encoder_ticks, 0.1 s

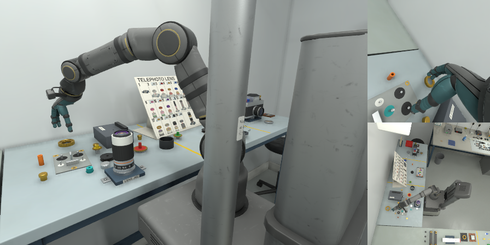R joints -33 21 -2 87 -13 37 23, 528 271 113, 0 1 -100, 96 28 0, 74, tips 13 -4 105, 20 83 105, 6 83 105. Torso joints 461. Base. Camera -224 375 314, 73 -62 -27, -65 -76 2
1671,2291,2021,3032,1900,2465,2313,74,13,-4,105,20,83,105,6,83,105,461,0,0,2048

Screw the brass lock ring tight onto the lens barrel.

1674,2288,2021,3035,1903,2464,2309,74,13,-3,105,20,83,105,6,83,105,461,0,23,2048
